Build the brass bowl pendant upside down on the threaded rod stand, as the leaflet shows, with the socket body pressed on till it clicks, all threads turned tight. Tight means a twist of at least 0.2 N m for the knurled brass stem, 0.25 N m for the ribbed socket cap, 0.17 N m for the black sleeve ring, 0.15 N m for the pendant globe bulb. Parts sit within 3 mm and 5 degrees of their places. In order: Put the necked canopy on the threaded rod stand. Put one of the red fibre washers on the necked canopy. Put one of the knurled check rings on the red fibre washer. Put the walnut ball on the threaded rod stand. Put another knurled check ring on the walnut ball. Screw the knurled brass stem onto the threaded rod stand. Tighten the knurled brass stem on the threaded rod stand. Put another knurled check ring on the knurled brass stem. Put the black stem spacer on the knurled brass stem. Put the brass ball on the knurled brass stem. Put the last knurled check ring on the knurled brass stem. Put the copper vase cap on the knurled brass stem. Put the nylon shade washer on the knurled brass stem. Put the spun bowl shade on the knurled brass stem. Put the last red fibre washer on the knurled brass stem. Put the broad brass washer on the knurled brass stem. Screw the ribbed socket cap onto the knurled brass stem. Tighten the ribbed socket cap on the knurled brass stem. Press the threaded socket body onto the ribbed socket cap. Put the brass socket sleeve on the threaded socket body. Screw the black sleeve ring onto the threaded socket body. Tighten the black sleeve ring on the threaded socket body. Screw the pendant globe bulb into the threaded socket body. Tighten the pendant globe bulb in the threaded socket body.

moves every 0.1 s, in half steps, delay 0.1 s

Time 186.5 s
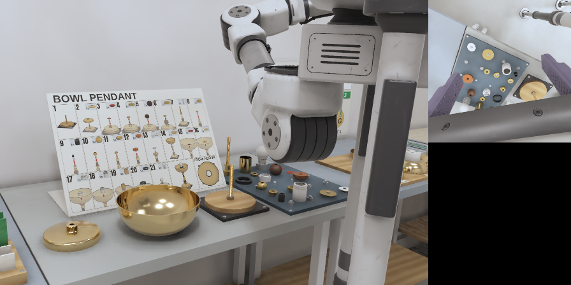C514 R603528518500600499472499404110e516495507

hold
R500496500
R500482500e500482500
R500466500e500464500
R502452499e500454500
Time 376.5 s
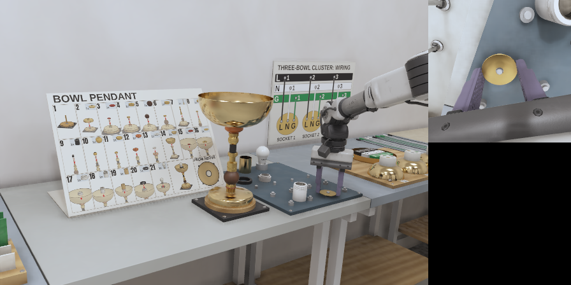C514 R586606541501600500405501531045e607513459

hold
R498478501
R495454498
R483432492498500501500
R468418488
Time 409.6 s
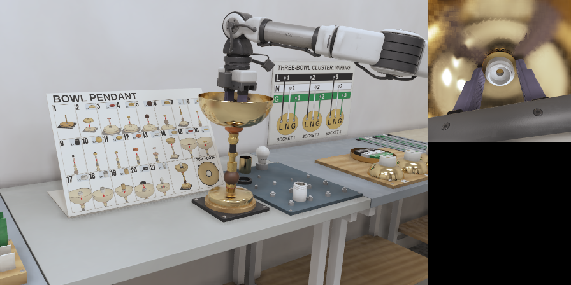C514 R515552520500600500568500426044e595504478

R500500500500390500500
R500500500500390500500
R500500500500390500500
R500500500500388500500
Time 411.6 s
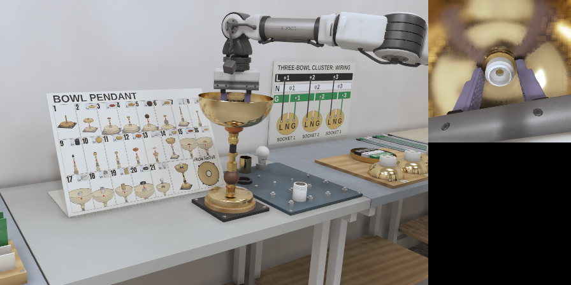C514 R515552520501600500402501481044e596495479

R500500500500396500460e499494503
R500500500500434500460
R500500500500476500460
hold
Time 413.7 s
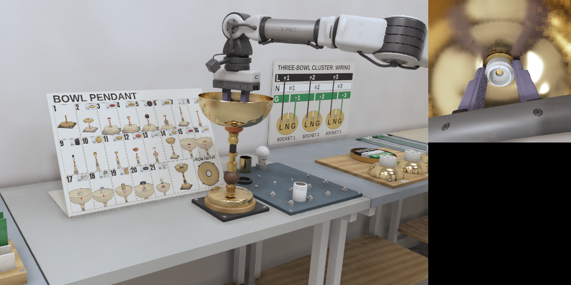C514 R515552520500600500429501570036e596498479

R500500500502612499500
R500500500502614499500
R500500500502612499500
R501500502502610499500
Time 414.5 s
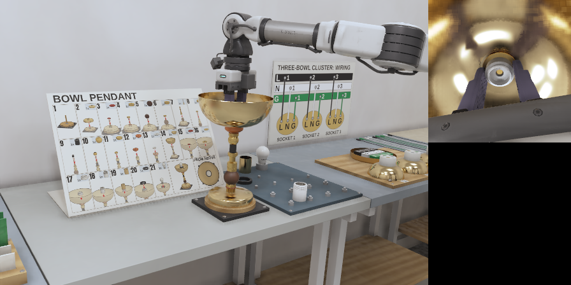C514 R515552520500600499570501572036e595501478

R500498500502612499500
R500498500501612497500
R500498500501612497500
R500498500501612497500
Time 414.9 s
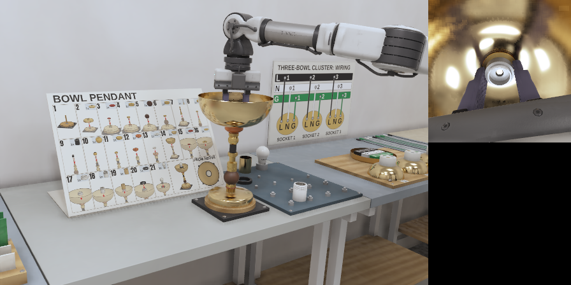C514 R515552520500600499600500496036e595502478

R500498500501610497500
R500498500499610498500
R500498500500612500500
R500498500500612500500
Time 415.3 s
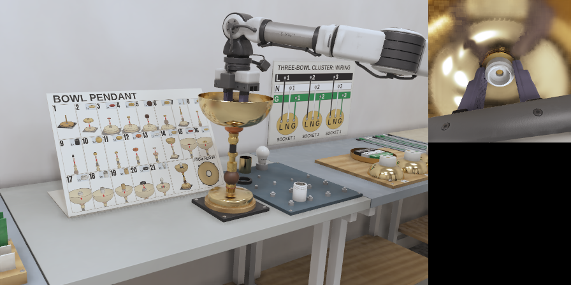C514 R515552520500600500565500424036e595504477

R500498500500612500500
R500498500500612500500
R500498500500604500510
R500498500500564500508
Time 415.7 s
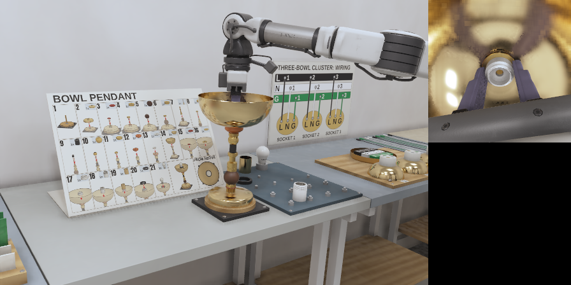C514 R515552520500600500487500401036e595505478

R500498500500522500500
R500498500500504500500
R500500500500494500500
R500502500500456500500
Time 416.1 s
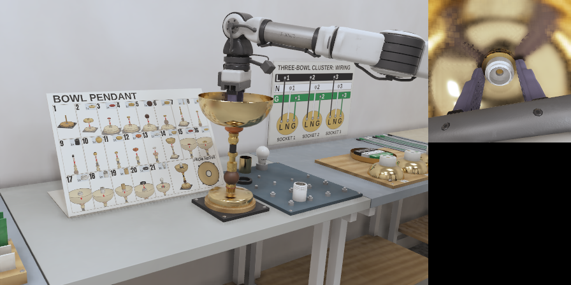C514 R515552520500600500469500405044e595505478

R500502500500418500500
R500500500500402500500
R500500500500398500500
R500500500500398500500e498502501
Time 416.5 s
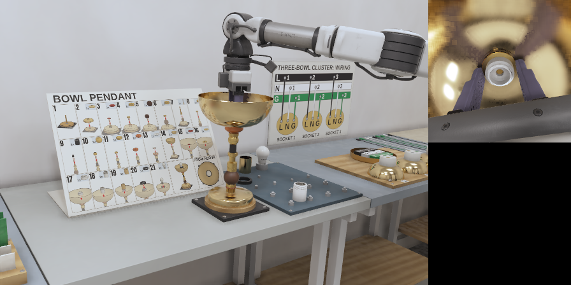C514 R515552520500600500527500404044e595504478

R500500500499398498500
R500500500499398498500
R500500500500398500500
R500500500500398500500
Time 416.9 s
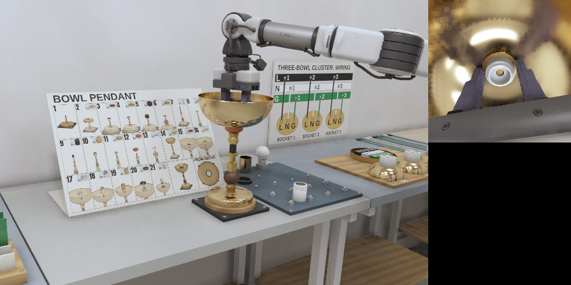C514 R515552520501600500586499450044e595504478

R500500500498396501500
R500500500498396501500
R500500500500398500500
R500500500500398500500
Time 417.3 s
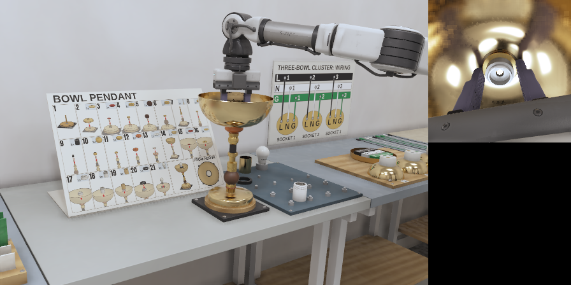C514 R515552520501600499597500524044e595503478

R500500500500398500500
R500500500500398500500
R500500500498398501500
R500500500498398501500
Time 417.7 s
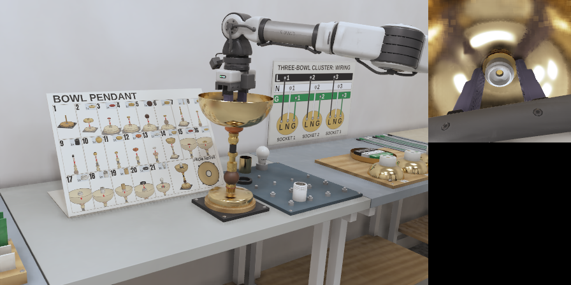C514 R515552520501600500553500585044e595502478

R500500500500398500500
R500500500500398500500
R500500500500404500460
R500500500500440500460
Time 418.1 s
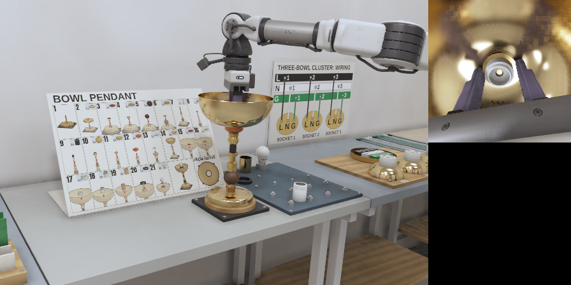C514 R515552520501600500480500598044e595500479

R502500499500478500460
hold
R501500502500498500490
R501500502500500500490
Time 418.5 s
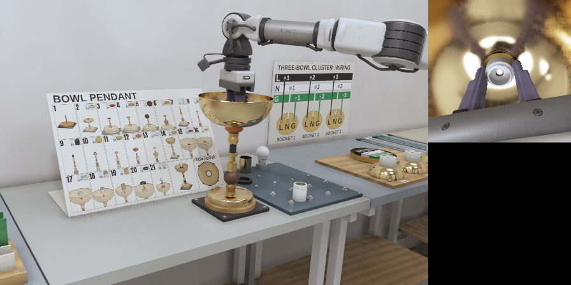C514 R515552520501600500462500592036e596500478

R500500500500500500490
hold
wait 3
R501500502500546500500
R501500502500590500500
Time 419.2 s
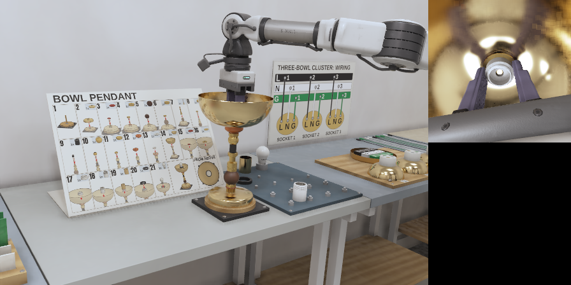C514 R515552520501600500465500594036e596500478

R500500500500606500500
R500500500500606500500
R500500500500606500500
R500500500502606499500
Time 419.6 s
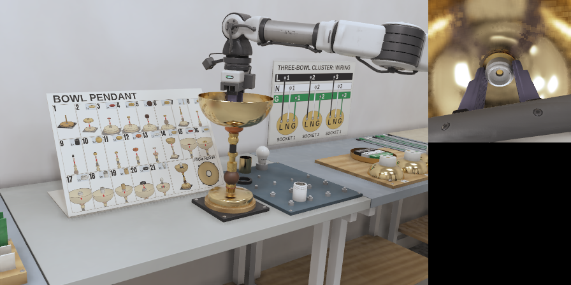C514 R515552520501600499542500591036e595501478

R500500500502608499500
R500500500502608499500
R500500500502606499500
R500500500502606499500
